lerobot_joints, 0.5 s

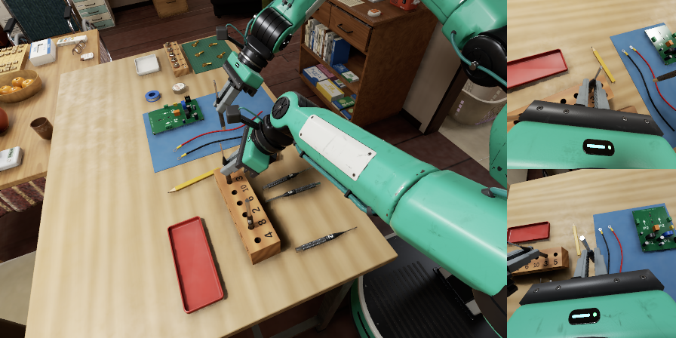R joints -14 112 2 114 77 -29 38, 604 -485 161, 71 6 -71, 9 -100 0, 11. L joints 100 -19 -106 68 -118 57 -105, 634 -321 118, 63 -31 -71, -45 -89 0, 11. Torso joints 579. Camera 670 88 583, -14 -63 -77, -95 31 -8
{"right_j1.pos": -13.9, "right_j2.pos": 112.3, "right_j3.pos": 1.9, "right_j4.pos": 113.6, "right_j5.pos": 77.4, "right_j6.pos": -29.4, "right_j7.pos": 38.2, "right_grip.pos": 10, "left_j1.pos": 100.5, "left_j2.pos": -18.8, "left_j3.pos": -106.2, "left_j4.pos": 67.8, "left_j5.pos": -117.8, "left_j6.pos": 56.8, "left_j7.pos": -104.6, "left_grip.pos": 10, "t1.pos": 579.3}

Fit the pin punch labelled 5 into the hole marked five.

{"right_j1.pos": -13.8, "right_j2.pos": 112.3, "right_j3.pos": 1.8, "right_j4.pos": 113.7, "right_j5.pos": 77.3, "right_j6.pos": -29.4, "right_j7.pos": 38.2, "right_grip.pos": 0, "left_j1.pos": 98.2, "left_j2.pos": -19.4, "left_j3.pos": -108.3, "left_j4.pos": 67.4, "left_j5.pos": -120.3, "left_j6.pos": 55.5, "left_j7.pos": -102.6, "left_grip.pos": 0, "t1.pos": 579.4}
